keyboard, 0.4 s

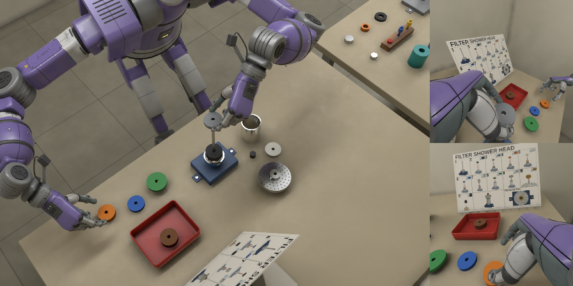R -330 1078 480, 56 76 33, 51 0 -86, 34, tips 15 13 124, 15 81 125, 6 43 74, -10 40 66. L -20 909 653, -64 77 -5, -8 -1 100, 26, tips 15 -17 124, 15 -74 125, 7 -44 67, -10 -42 59. Base. Camera 1142, -2 84 54, 100 2 0

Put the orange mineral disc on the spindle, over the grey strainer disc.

R> a10 f21 w3 q2 x1 L> a1 f3 s1 x14
